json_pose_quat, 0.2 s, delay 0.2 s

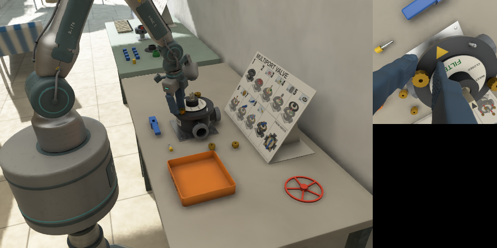R 449 189 128, 10 11 -99, 65 74 16, 30. Base. Camera 311 -936 749, 12 84 -53, 98 -17 -5
{"arm": {"position": [0.449, 0.189, 0.128], "rotation": [0.029, 0.350, 0.934, 0.072], "gripper": 0.030}, "base": [0.000, 0.000, 0.000]}

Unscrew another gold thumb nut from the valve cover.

{"arm": {"position": [0.469, 0.158, 0.128], "rotation": [0.029, 0.351, 0.933, 0.072], "gripper": 0.029}}
